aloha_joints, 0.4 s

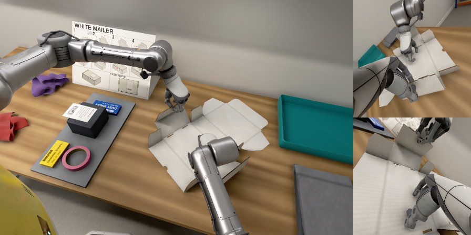R joints 43 28 -57 98 44 -58 10, 622 3 6, 1 1 -100, 55 84 1, 25, tips 15 22 122, 17 79 123, 7 47 80, -11 43 71. L joints 56 55 -56 102 87 -66 -26, 632 197 114, -3 16 -99, -20 97 16, 0, tips 18 -39 121, 20 -58 123, 7 -48 68, -11 -46 60. Torso joints 762. Base. Camera 233 -254 754, 45 48 -76, 75 -66 3
[0.979, 0.953, -0.982, 1.781, 1.525, -1.155, -0.451, 0.00, 0.018, -0.039, 0.121, 0.020, -0.058, 0.123, 0.007, -0.048, 0.068, -0.011, -0.046, 0.060, 0.743, 0.491, -0.989, 1.711, 0.775, -1.014, 0.180, 0.24, 0.015, 0.022, 0.122, 0.017, 0.079, 0.123, 0.007, 0.047, 0.080, -0.011, 0.043, 0.071, 0.762, 0.000, 0.000, 0.000]

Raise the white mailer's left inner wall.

[0.890, 1.029, -0.868, 1.750, 1.688, -1.082, -0.638, 0.17, 0.016, -0.026, 0.122, 0.018, -0.073, 0.124, 0.007, -0.046, 0.077, -0.011, -0.045, 0.067, 0.735, 0.482, -1.000, 1.688, 0.767, -1.007, 0.176, 0.33, 0.014, 0.017, 0.124, 0.015, 0.090, 0.126, 0.007, 0.048, 0.080, -0.011, 0.043, 0.071, 0.762, 0.000, 0.000, 0.000]
